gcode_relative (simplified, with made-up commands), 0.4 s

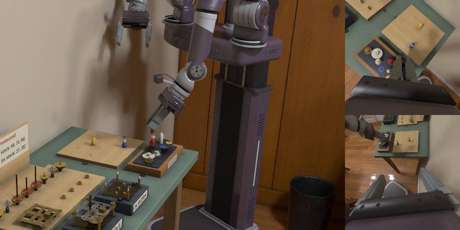R 310 -150 280, 47 50 -73, 70 -71 -4, 94. L 479 191 105, 53 -26 -81, -45 -89 0, 11. Base. Camera 1569 1515 779, -62 -70 -35, -76 64 6

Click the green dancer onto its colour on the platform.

T1 G91 G1 X0.0 Y0.3 Z0.0
T2 G91 G1 X-12.9 Y11.3 Z-10.1 A-0.2 B0.1 C0.6 S5.7
